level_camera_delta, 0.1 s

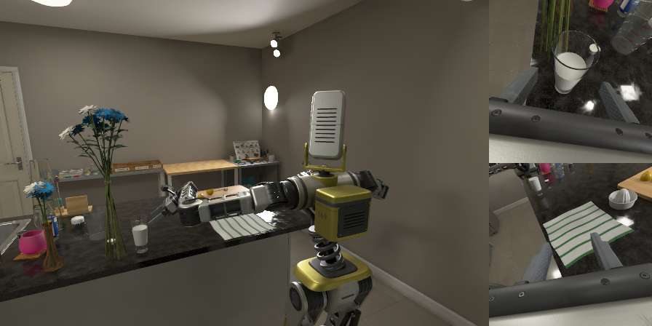R 238 390 1388, -92 37 -7, -8 0 100, 60. L -423 458 1118, -79 58 -20, -25 0 97, 95. Base. Camera 608, 0 18 98, 100 1 0

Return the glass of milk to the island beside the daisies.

R500500500 L537472509500500500500 B500500500
